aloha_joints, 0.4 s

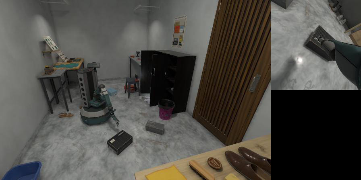R joints 24 41 108 4 0, 555 -202 207, -18 8 -98, 90 -40 -19, 29, tips 55 104 74, 27 144 96, 4 153 102. Torso joints 7. Base. Camera 1512 -1483 1460, -39 83 -41, 91 42 0
[0.416, 0.722, 1.891, 0.078, 0.004, 0.30, 0.055, 0.104, 0.074, 0.027, 0.144, 0.096, 0.004, 0.153, 0.102, 0.007, 0.000, 0.000, 0.000]

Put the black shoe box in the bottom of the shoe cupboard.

[0.506, 0.894, 1.791, -0.142, 0.000, 0.31, 0.055, 0.104, 0.075, 0.027, 0.144, 0.096, 0.004, 0.153, 0.102, 0.007, 0.000, 0.000, 0.000]
